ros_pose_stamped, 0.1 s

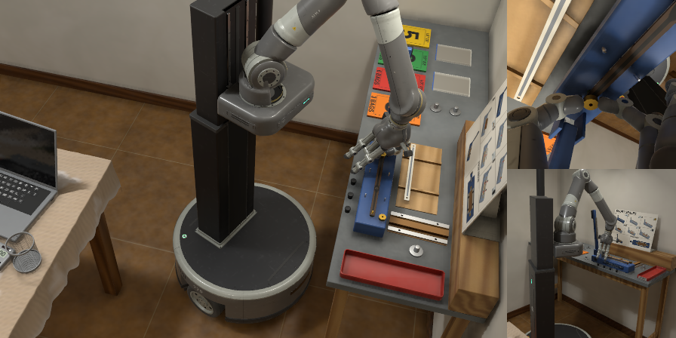R 434 159 72, -15 9 -98, -54 -84 1, 18, tips 0 -23 158, 30 113 166, 0 19 160, -30 110 169. Base. Camera 921 -1196 1495, -40 54 -74, 79 61 2
pose: {position: {x: 0.4338, y: 0.1594, z: 0.0719}, orientation: {x: -0.956, y: 0.280, z: 0.086, w: 0.021}}
gripper: {position: 0.0180}
thumb: {thumb_x: 0.0000, thumb_y: -0.0227, thumb_z: 0.1578}
index: {index_x: 0.0303, index_y: 0.1131, index_z: 0.1661}
middle: {middle_x: 0.0000, middle_y: 0.0186, middle_z: 0.1597}
ring: {ring_x: -0.0303, ring_y: 0.1098, ring_z: 0.1690}
base: {forward: 0.0000, left: 0.0000, turn_left: 0.000}

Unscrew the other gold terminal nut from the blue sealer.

pose: {position: {x: 0.4334, y: 0.1605, z: 0.0718}, orientation: {x: -0.867, y: 0.491, z: 0.079, w: 0.040}}
gripper: {position: 0.0216}
thumb: {thumb_x: 0.0000, thumb_y: -0.0249, thumb_z: 0.1577}
index: {index_x: 0.0303, index_y: 0.1145, index_z: 0.1652}
middle: {middle_x: 0.0000, middle_y: 0.0200, middle_z: 0.1594}
ring: {ring_x: -0.0303, ring_y: 0.1111, ring_z: 0.1678}
